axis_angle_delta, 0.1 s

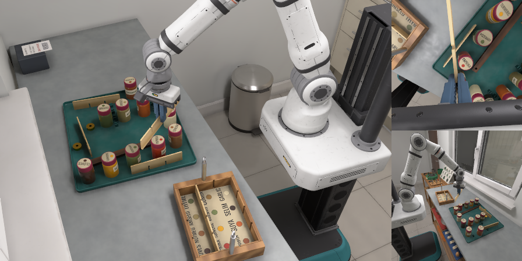R 519 -72 211, 1 -1 -100, 71 -70 1, 3. Base. Camera 714 812 1071, -23 -66 -71, -95 32 0

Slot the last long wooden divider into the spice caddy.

position: -2.0 5.0 0.3; rotation: 0.02 0.06 1.00 7.5; gripper: 0.0
base: 0.0 0.0 0.0
